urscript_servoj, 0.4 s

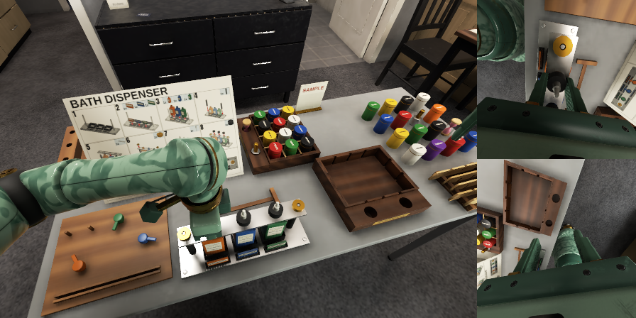R joints 132 78 -114 109 -121 118 -145, 416 -424 310, 1 1 -100, -71 -71 -1, 59. L joints 65 24 -76 123 112 -133 -119, 339 60 139, 0 0 -100, 98 18 0, 30. Torso joints 313. Base. Head 0 51. Camera 152 0 593, 63 0 -78, 0 -100 0
servoj([2.2952, 1.3679, -1.9847, 1.9046, -2.1075, 2.0609, -2.5269]) # right
rq_move(118) # right
servoj([1.1296, 0.4180, -1.3289, 2.1479, 1.9616, -2.3144, -2.0814]) # left
rq_move(185) # left
set_torso([0.313])
set_base([0.000, 0.000, 0.0000])
set_head([-0.0015, 0.8892])

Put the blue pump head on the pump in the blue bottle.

servoj([1.1354, 0.4170, -1.3284, 2.1503, 1.9712, -2.3168, -2.0910]) # left
rq_move(159) # left
set_base([0.000, 0.000, -0.0001])
